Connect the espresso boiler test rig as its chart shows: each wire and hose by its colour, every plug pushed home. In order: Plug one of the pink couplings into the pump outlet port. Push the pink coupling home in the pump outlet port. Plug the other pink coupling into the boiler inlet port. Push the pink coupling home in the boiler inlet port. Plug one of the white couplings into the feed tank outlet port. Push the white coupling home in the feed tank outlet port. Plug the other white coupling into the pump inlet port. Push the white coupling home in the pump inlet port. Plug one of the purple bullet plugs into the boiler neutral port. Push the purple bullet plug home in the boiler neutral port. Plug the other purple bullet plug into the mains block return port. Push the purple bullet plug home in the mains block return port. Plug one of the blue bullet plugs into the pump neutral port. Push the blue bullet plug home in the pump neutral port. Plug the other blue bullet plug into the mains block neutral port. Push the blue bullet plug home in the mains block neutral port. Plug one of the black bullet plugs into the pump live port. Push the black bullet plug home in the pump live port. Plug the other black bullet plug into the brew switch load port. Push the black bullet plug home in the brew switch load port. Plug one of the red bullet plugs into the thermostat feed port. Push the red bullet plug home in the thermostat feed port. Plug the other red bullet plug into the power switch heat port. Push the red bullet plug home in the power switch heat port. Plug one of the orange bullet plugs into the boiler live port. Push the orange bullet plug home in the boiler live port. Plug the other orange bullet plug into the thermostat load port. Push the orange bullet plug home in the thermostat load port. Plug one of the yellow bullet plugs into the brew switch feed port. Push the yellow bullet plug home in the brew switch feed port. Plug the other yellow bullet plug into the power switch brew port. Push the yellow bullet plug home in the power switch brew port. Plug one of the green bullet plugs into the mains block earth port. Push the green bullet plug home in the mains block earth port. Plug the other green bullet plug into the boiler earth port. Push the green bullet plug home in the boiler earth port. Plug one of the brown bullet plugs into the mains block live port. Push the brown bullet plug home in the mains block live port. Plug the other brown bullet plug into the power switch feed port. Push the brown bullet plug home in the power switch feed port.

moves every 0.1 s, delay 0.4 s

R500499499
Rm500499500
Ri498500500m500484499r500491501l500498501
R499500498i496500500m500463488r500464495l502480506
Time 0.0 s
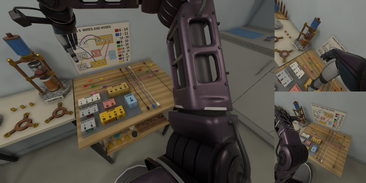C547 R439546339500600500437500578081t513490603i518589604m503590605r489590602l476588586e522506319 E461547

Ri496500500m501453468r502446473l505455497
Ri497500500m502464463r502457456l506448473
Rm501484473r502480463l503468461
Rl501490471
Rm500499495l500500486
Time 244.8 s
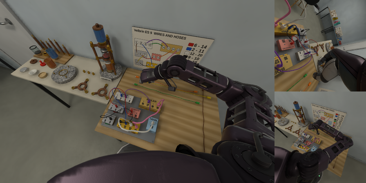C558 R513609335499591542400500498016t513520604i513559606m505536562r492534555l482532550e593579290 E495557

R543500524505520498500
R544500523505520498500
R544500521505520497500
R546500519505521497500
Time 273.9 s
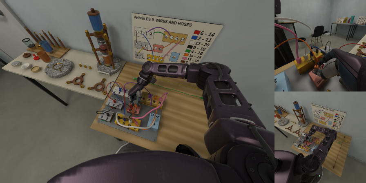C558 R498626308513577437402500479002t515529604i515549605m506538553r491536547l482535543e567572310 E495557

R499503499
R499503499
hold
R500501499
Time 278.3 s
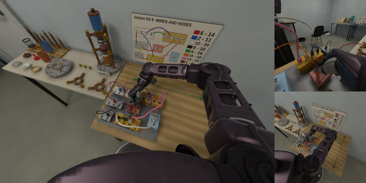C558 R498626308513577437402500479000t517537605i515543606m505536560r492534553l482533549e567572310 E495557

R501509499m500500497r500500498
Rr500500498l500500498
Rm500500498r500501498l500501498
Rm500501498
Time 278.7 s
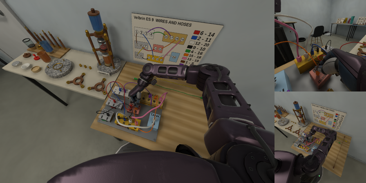C558 R498628308513577437402499479000t517537605i514543606m505536558r492534551l483533547e567573310 E495557

R500505498r500501499
R499502498t498521490
R499500498t497514494i502485493m500500502r500500501l500500501
R499499498t496499498i500499498m500499506l500500503
R499498498t495489500i498509500r500499505l500499506
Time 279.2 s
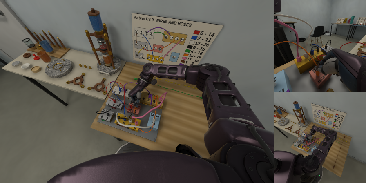C558 R498628308513577437402499479000t518537605i514543606m505537553r492535548l482534544e567573310 E495557

R499497499t494487500i498511500m500500505
R499496499t495487500i498512500m500500502
R499496500t498495500i499506500m500500502r500500502
R498493505t500499500i500501500m500500502r500500502
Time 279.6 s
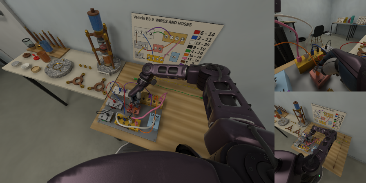C558 R498627307513577437402500479000t517536604i515544605m505537557r492535549l482534545e567573309 E495557

R497489510501500500500t501496500i500504500
R496485514505500501500m500500502
R496484515510500502500t500496500r500500501
R496482513514500503500
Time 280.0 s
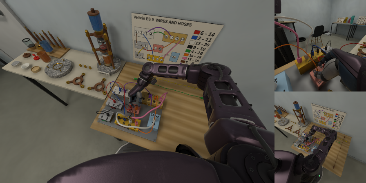C558 R498626308513577437402500479010t512524604i513555605m505537560r492534554l482533550e568572310 E495557

R497480509517500504500e511479500
R498478505518500504500e515476498
R498478503519499504500
R498478502518500504500
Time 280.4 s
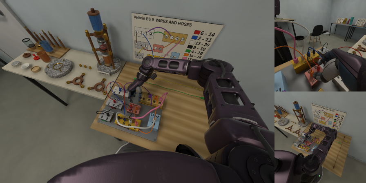C558 R497621313512581442402500479015t513520604i513558605m505537562r492534555l482533550e567569311 E495557

R498477502518500504500
R499477501518500504500
R500477501517501503500
R505472500514505502500
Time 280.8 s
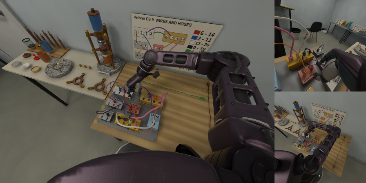C558 R496613317508593465402500479016t513520604i513559605m505537563r492534555l482533550e572561310 E495557

R510466500510511501500e522474486
R517461501508516501500e526473481
R522461502508518501500e529473476
R531466503508518500500
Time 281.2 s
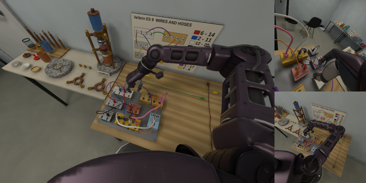C558 R496606318503599485402500479016t512520604i513559605m505537563r492534555l482533550e578554308 E495557

R539474504509519499500
R545483505509519499500
R548489506509519498500
R548493506508518498500
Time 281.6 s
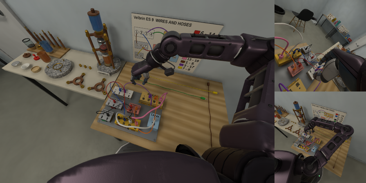C558 R503590320500600499400500500016t512520604i513559605m505537563r492534555l482533550e587544301 E495557

R547495507508519497500
R548498507508519496500
R548500507508519496500
R548503507507519495500
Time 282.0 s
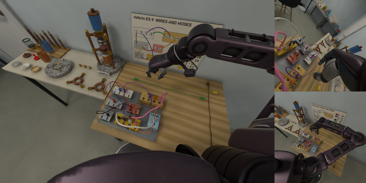C558 R521584322502599511403500525016t512520604i513559605m505537563r492534555l482533550e600541287 E495557

R547504507507519495500
R546507507507519494500
R546510507507519494500
R546514507507519493500
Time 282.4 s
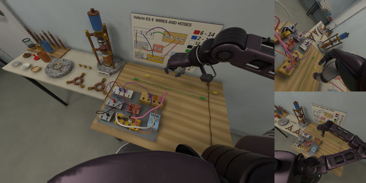C558 R537583325509598519411499546016t512520604i513559605m505537563r492534555l482533550e610545272 E495557

R545516508506519493500
R545518508506519492500
R543520508505519492500
R542523507505519492500
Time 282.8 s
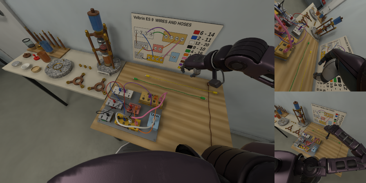C558 R558586329522594524428499569016t512520604i513559605m505537563r492534555l482533550e614549259 E495557

R540525508504519492500
R540528508504519491500
R538529508503519491500
R537530508503519491500
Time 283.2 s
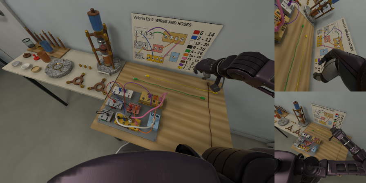C558 R576593332537590524447500585016t512520604i513559605m505537563r492534555l482533550e616552252 E495557

R537532508502519491500
R536533508502519491500
R535533508501519491500e495504526
R535533508501519491500e493504530
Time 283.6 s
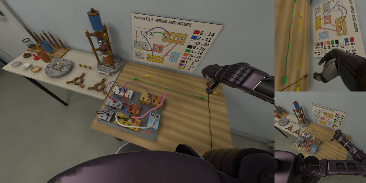C558 R592603334552584516470500595016t512520604i513559605m505537563r492534555l482533550e616553251 E495557

R535533509500518491500e490505534
R534532508499518491500e488506535
R531530508499517491500
R528528507499516492500
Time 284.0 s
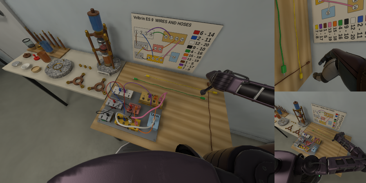C558 R607616337563577503495500600016t512520604i513559605m505537563r492534555l482533550e614554258 E495557

R523525506499513494500
R516522504499509496500
R508519502499505498500
R503511501
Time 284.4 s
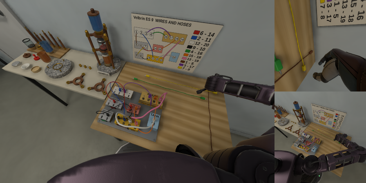C558 R621628339571570487519500598016t512520604i513559605m505537563r492534555l482533550e610556271 E495557

R500504500
hold
hold
hold
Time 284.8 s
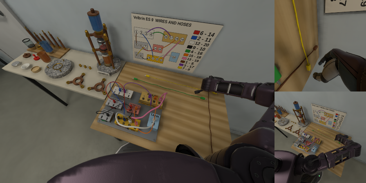C558 R627636340572566478529500596016t512520604i513559605m505537563r492534555l482533550e606561279 E495557

R500507500500502500500t500503500i500498500
R501514500500503500500t501509499i501493499m500500498r500500499l500500499
R500517500t500500501i500500501m500500499r499500500l500500501
R499514499t500498500i500502500m500500501
R499507499500501499500m500500501r500500501
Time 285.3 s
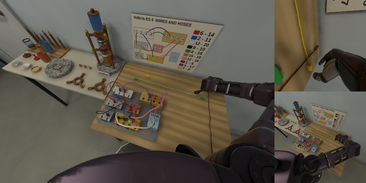C558 R627637340572566478529500596016t512520604i513559605m505537563r492534555l482533550e605561280 E495557

Rt500498500
hold
hold
R500500499t500506500i499497500
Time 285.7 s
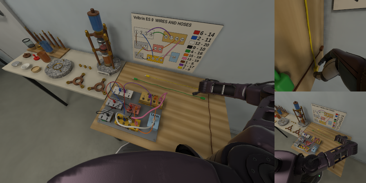C558 R627643340571566476532500595013t513522605i513558605m505536562r491534555l482533550e603564282 E495557

hold
Rt500506500i500497501
R499500500t500505500i500496501
Rt500505500i501495500
Rt500505500i501493500
